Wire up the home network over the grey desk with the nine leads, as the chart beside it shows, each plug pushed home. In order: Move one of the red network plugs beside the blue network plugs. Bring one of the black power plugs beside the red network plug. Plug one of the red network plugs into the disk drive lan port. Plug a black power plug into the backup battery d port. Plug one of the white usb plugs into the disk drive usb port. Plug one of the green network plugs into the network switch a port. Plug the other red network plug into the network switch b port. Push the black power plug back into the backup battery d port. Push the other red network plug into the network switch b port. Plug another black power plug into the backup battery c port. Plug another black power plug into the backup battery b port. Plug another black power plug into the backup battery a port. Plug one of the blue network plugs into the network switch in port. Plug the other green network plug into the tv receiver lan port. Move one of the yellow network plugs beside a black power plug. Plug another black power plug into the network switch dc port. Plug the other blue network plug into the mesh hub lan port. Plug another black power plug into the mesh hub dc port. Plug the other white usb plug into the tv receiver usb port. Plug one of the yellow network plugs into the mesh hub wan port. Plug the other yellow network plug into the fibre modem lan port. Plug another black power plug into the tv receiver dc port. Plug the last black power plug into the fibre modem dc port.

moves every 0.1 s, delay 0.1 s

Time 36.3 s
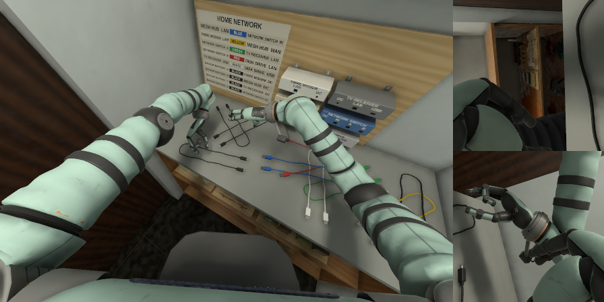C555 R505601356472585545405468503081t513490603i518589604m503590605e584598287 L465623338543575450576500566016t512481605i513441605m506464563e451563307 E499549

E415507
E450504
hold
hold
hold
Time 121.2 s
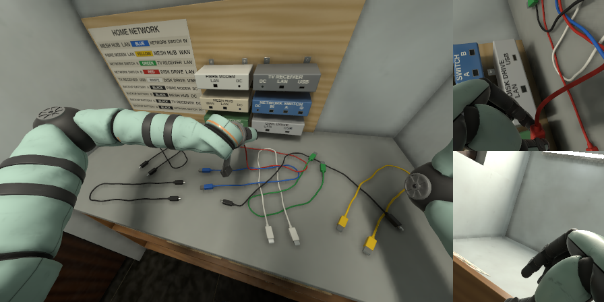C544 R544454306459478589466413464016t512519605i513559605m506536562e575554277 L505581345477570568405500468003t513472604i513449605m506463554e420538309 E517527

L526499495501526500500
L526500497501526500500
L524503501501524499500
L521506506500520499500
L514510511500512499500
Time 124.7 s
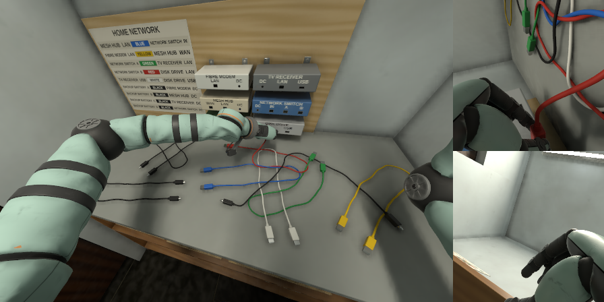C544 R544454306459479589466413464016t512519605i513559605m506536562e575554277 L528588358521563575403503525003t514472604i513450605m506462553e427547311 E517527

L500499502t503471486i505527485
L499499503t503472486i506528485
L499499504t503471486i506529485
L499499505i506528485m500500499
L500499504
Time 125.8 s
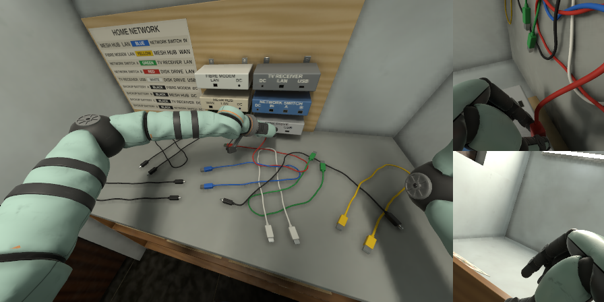C544 R544454306459478589466413464016t512519605i513559605m506536562e575554278 L528587360521563575403503525002t514470604i513450605m506463552e429544312 E517527

L499500507t502470484
L499501507
L500501507i506531482
L499500506
L499500507
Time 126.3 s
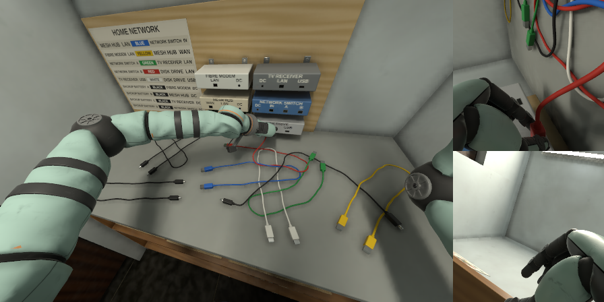C544 R544454306459478589466413464016t512519605i513559605m506536562e575554278 L528588361521563575403503525001t514470604i514450605m506463552e429544312 E517527

hold
hold
hold
L499500506
L499500504
L499500502
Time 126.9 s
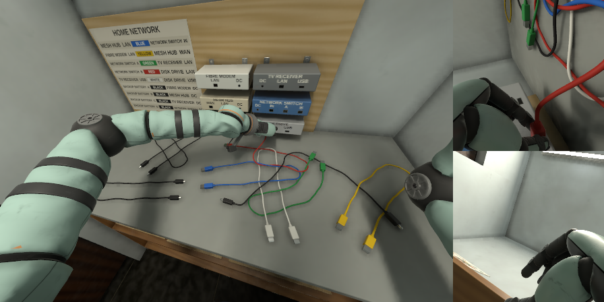C544 R544454307459478589466413464016t512519605i513559605m506536562e575554278 L528588362521563575403503526001t514470604i514450605m506463552e430544312 E517527

L499499499
L499498496
L499498496t504469484i506530483
hold
hold
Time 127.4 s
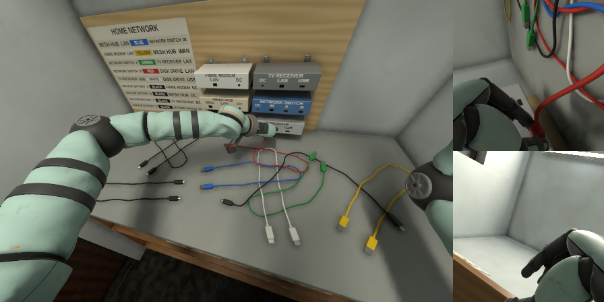C545 R544454306459479589466413464016t512519605i513559605m506536562e574553277 L528587360521563575403503525002t513470604i513450605m506463552e428545311 E517527

Lt502483494i503517494
L500498497t499500500i500501500
Lt500501500i500499500
Lt500501499i499499499
Lt501501499i500499499
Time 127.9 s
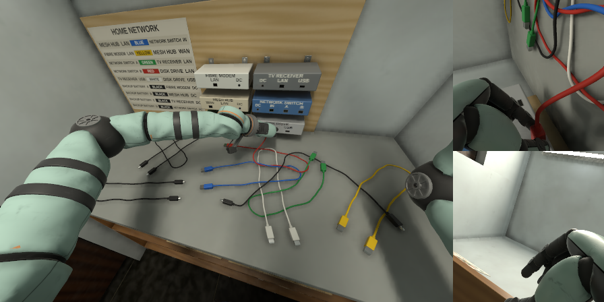C545 R544453306459479589466413464016t512519605i513559605m506536562e575553277 L528587360521563575403503525005t513473605i513448606m506463552e428545311 E517527

Lt501502500i500498500
Lt500508500i500492500m500501504
Li500493500m500501503
Li500496500m500500505
Lt500502500m500500505
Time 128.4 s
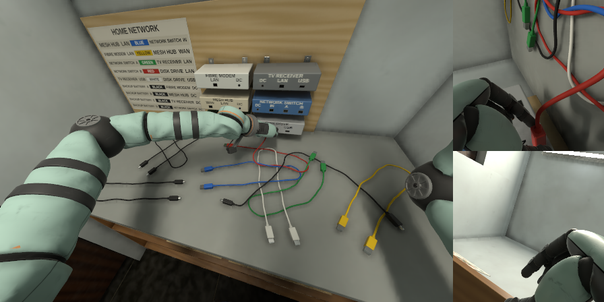C545 R544454306459479589466413464016t512519605i513559605m506536562e575553277 L528587360521563575403503525015t513480604i513441605m506464555e428545311 E517527

L499495497m499500505
L498489493500501500500m499500504
L497482487
L495477478
L493477476m500500501
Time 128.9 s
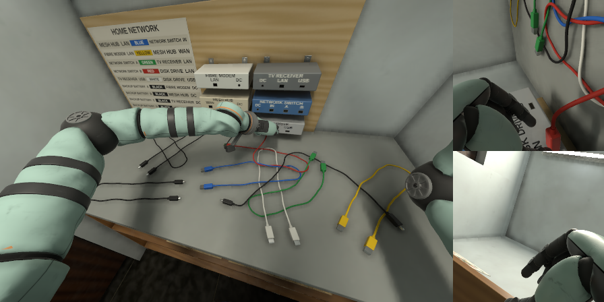C545 R544454306459479589466413464016t512519605i513559605m506536562e575553277 L527582356521563575403503526017t513481604i513441605m505464561e427542310 E517527

L494483481
L497489488
hold
R500499499 L500498498
hold
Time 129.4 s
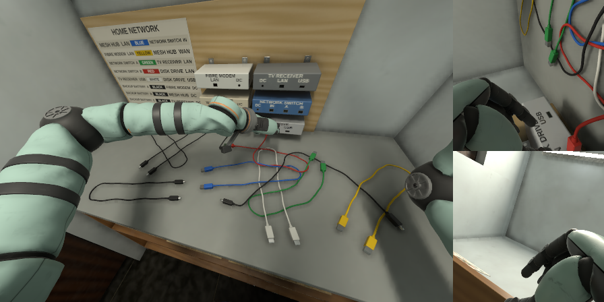C544 R544454306459479589466413464016t512519605i513559605m506536562e575554277 L525576349521563575403503526016t513481604i513441605m505464562e422538309 E517527

hold
L497492497500499498500
L494485495500499495500
L489477493500499492500
L486470491501498489500
L484467490502498488500
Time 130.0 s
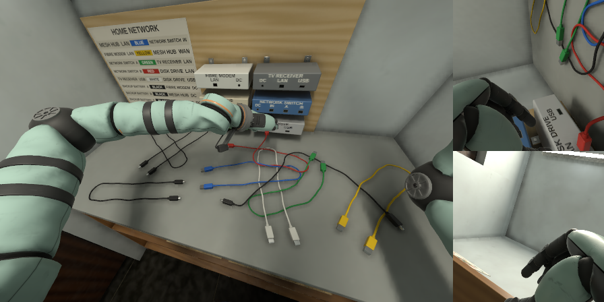C545 R544454306459479589466413464016t512519605i513559605m506536562e574554277 L522570347525561575403510524016t513481604i513441605m505464562e417537308 E517527

L483466490502498488500
L484465490503498488500
L484465491504498489500
L484466491505498489500
L484466490506498489500
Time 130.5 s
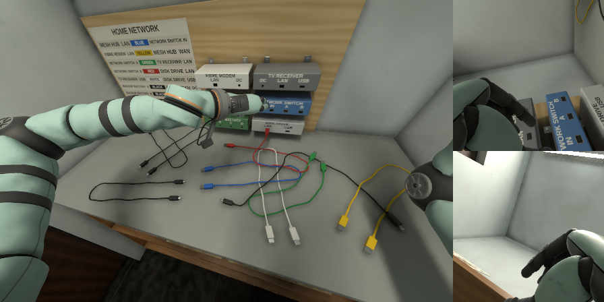C545 R544454306459479589466413464016t512519605i513559605m506536562e575554277 L513551342535551579407530521016t513481604i513441605m505464562e404538302 E517527

L484466490507498490500
L485466490507499490500
L485466490507499491500
L485465490508498492500e488497490
L485465490509498492500e487495489
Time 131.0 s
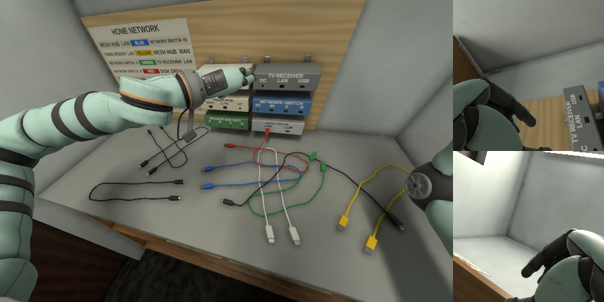C544 R544454306459479589466413464016t512519605i513559605m506536562e575554277 L505532338540534585414545523016t513481604i513441605m505464562e395538295 E517527

L485466490510499493500e490498490
L485466490510499494500e490497490
L484465491510499494500e489495490
L485466490510499495500e490497490
L485465490510499496500
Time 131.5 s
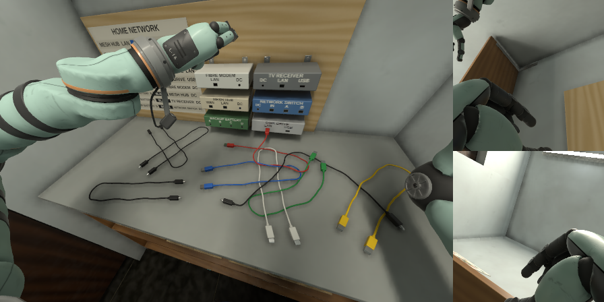C545 R544454306459479589466413464016t512519605i513559605m506536562e575554277 L496513333541512590419551530016t513481604i513441605m505464562e388534288 E517527

L485466490511499497500
L485466490511499498500
L485466491510499499500
L486466491510499499500
L487467490510500499500
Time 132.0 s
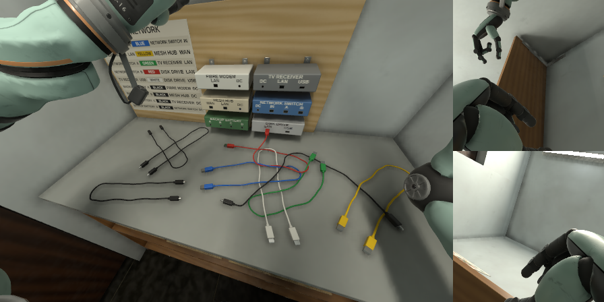C544 R544454307459479589466413464016t512519605i513559605m506536562e575554277 L487494328540493591421548538016t513481604i513441605m505464562e383530281 E517527

L488470491509500500500
L490477494507499501500
L494484495504499501500
L497491497502500500500
hold
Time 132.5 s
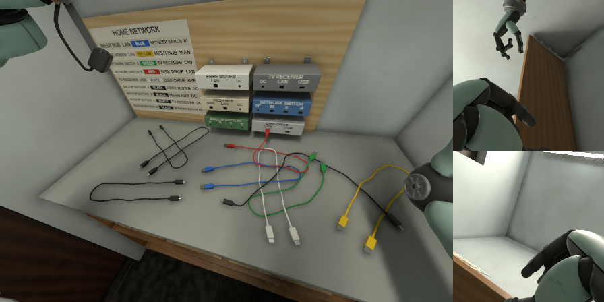C544 R544454307459479589466413464016t512519605i513559605m506536562e575554278 L481480325539480590420542544016t513481604i513441605m505464562e381525275 E517527

hold
hold
hold
hold
L502499498
L502499497
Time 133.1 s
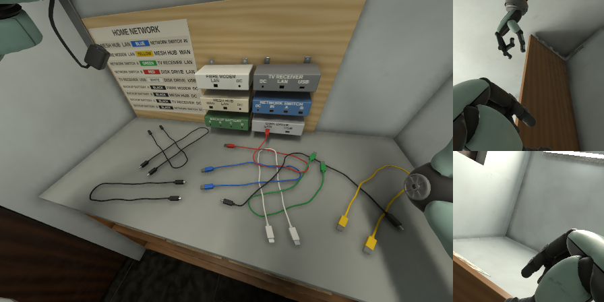C544 R544454307459479589466413464016t512519605i513559605m506536562e575554277 L480480325539479590421542544016t513481604i513441605m505464562e380525275 E517527

hold
hold
hold
R498500499500500499500
R487505501500500494500
R469515506500499485500
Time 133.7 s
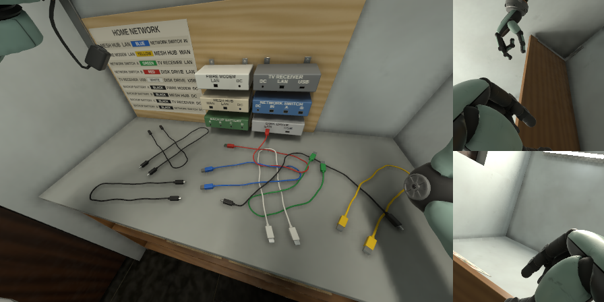C544 R543454307459479589466413464016t512519605i513559605m506536562e575554277 L481480324539479590421542544016t513481604i513441605m505464562e380525275 E517527

R449529510501498475500
R433546513501496466500
R425566514502492458500
R426587511502487453500e509500498
R434604506502482452500e511500497
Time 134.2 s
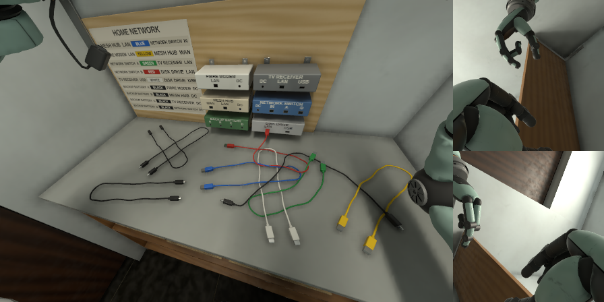C544 R513477313449502586429443459016t512519605i513559605m506536562e577554277 L481480325539479590421542544016t513481604i513441605m505464562e381526275 E517527

R449615501501477455500e511500496
R467619494498473460500e512501495
R484614486495472466500e512501495
R498602482493472474500e510501496
R508587480491475482500e509501496
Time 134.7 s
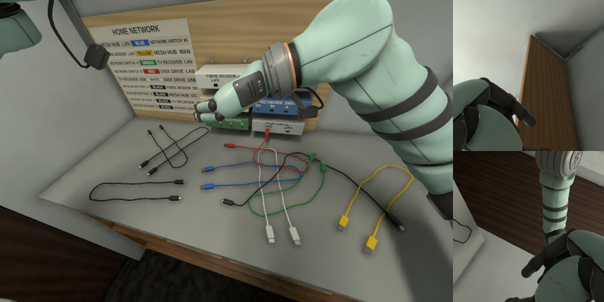C544 R487541312435548559433502426016t512520605i513560605m506536562e583555274 L481480324539479590421542544016t513481604i513441605m505464562e381525275 E517527

R513569481490480488500e508500496
R514549484492485492500e505499498
R510530488494490496500e503500499
R506514493496495498500
hold
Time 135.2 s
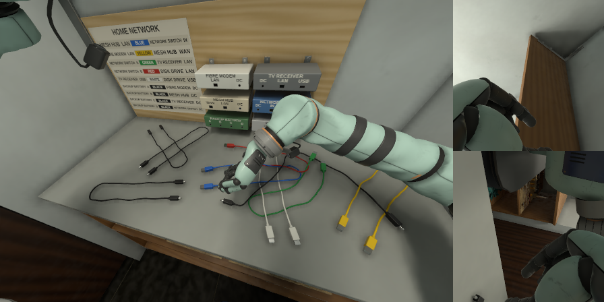C544 R492576302431567528463501407016t512520605i513560605m506536562e587556272 L481479324539479590421542544016t513481604i513441605m505464562e380525275 E517527

hold
hold
hold
hold
R502498499
hold
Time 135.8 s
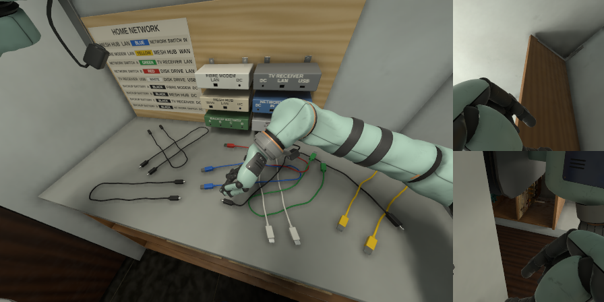C544 R493577302432568526464500407016t512520605i513560605m506536562e587556272 L481479324539479590421542544016t513481604i513441605m505464562e381525275 E517527

hold
R501508499
R501518499
R501525498
R501529498501500500500
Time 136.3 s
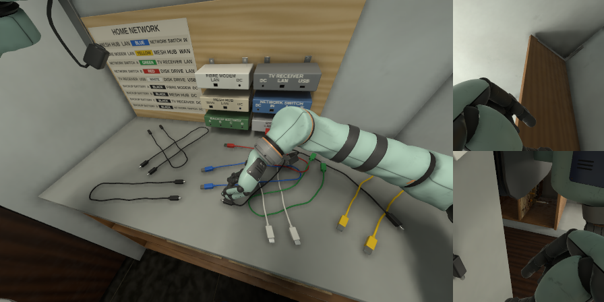C544 R493583302432568526464500407016t512520605i513560605m506536562e588558272 L481479324539479590421542544016t513481604i513441605m505464562e381525275 E517527

R501526499
R501517499
R501508498
hold
hold
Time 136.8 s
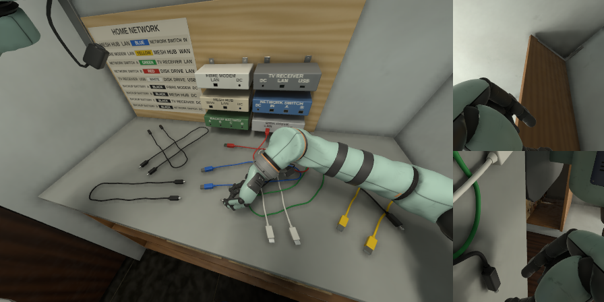C544 R493593302432568526464500407016t512520605i513560605m506536562e588565270 L481479324539479590421542544016t513481604i513441605m505464562e381525274 E517527

hold
R500503499501500503500
R500509498502499506500
R500513498502498506500
R500515498502498505500
R500513498501499504500
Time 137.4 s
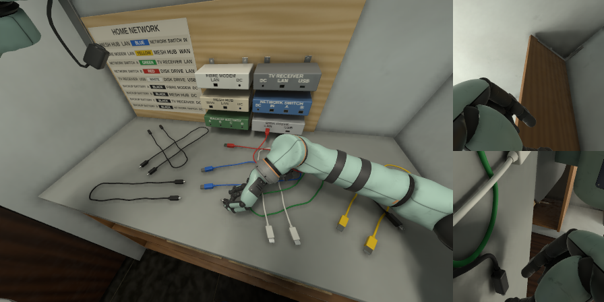C544 R493597302427563526466500406016t512520605i513560605m506536562e588569269 L481479324539479590421542544016t513481604i513441605m505464562e380525275 E517527

R500509499
R500504499
hold
hold
R501498499501499499500t501503500i500499501
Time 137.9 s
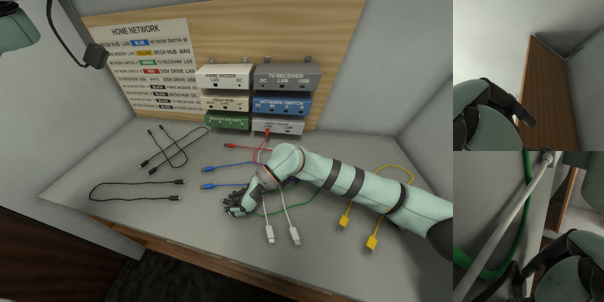C544 R493602302424560526467499406016t512520605i513560605m506536562e588573268 L480479324539479590421542544016t513481604i513441605m505464562e381525275 E517527

R502498499t501506500i500497501
Rt500505500i500496500
Rt500505500i500493500
Rt500505500i500494500
Rt500505500i500494500
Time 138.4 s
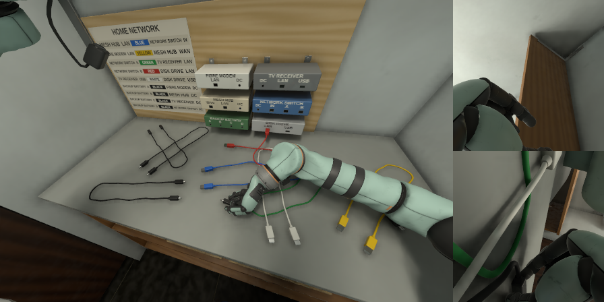C544 R493602302425561526468500405008t513525605i513555606m506536562e588573268 L481479324539479590421542544016t513481604i513441605m505464562e381525275 E517527

Rt500505500i501493500
R500497498t500505500i501493500
R500489498t500503498i501495498
R501479500500501500500t500508497i501492496m500500498
R501473504500507500500t501512495i502489495m500500497
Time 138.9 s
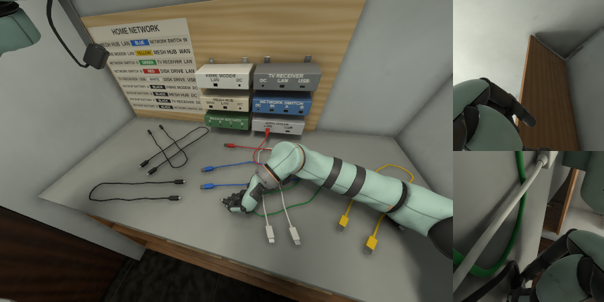C544 R493600301425561526468500405002t513528605i513549607m506536562e588572268 L481479324539479590421542544016t513481604i513441605m505464562e380525275 E517527

R502470509500514500500
R503472515500520499500m500500497
R503477519499524498500m500500497
R503481521499526499500t501511497
R503484523499526499500m500500497
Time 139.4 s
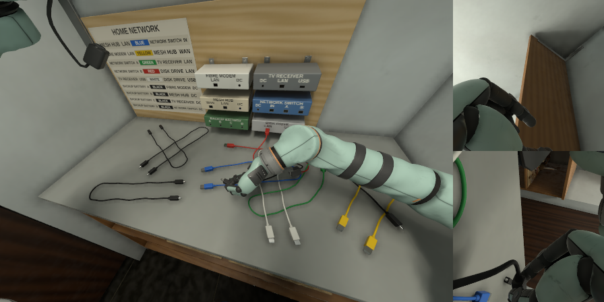C544 R494586309437563546441501419001t513530604i514549605m506536558e593564268 L481479324539479590421542544016t513481604i513441605m505464562e380525275 E517527

R504487525499526499500
R504492527499527500500
R504494528499527500500m500500498
R503496529499526499500
R503497529499526499500
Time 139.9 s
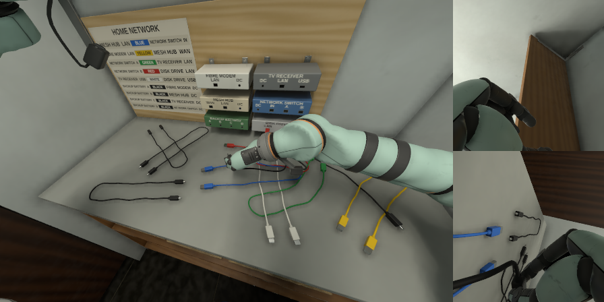C544 R497581325468565569409500458001t513530604i514549605m506537555e593555269 L481479324539479590421542544016t513481604i513441605m505464562e380525275 E517527

R503497529499527499500t502511496m500501499
R503497530499527500500
R504498531499527500500
R505502531499524500500
R505506529500520500500
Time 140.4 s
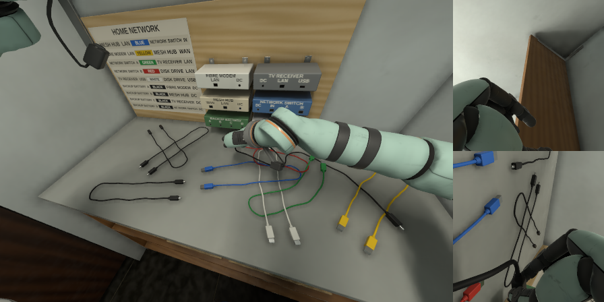C544 R499580343505567574400500507001t514530604i514549605m506538553e584551274 L481479324539479590421542544016t513481604i513441605m505464562e381525275 E517527

R506510524500513499500
R506513519
R505512514
R505510511501501500500
R503505505
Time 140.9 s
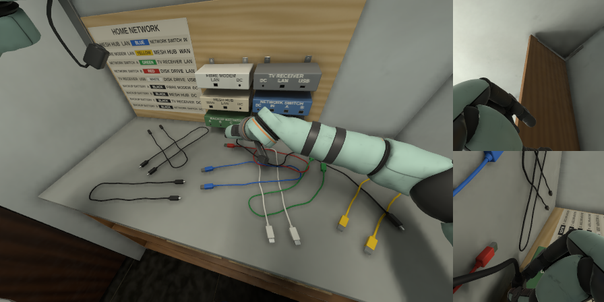C545 R503586356519568571403501526001t514530604i514549605m506538553e576555277 L481479324539479590421542544016t513481604i513441605m505464562e381525274 E517527

hold
hold
hold
R501499499
hold
hold
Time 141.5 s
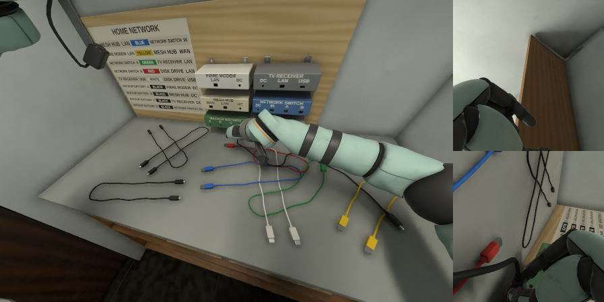C544 R503587358520568571404500527001t514530604i514549605m506538553e575556277 L481479324539479590421542544016t513481604i513441605m505464562e381525275 E517527

hold
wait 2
R501498499
R502498503498500501500
R503498507497500501500e494495502
R504498508497500501500
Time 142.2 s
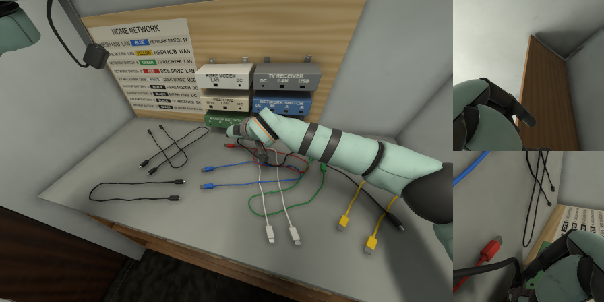C544 R504588359519569569404500527001t514530604i514549605m506538553e574556277 L481479324539479590421542544016t513481604i513441605m505464562e381525275 E517527

R504498508497500501500
R504498507
R503498505
R502498503
R501498502
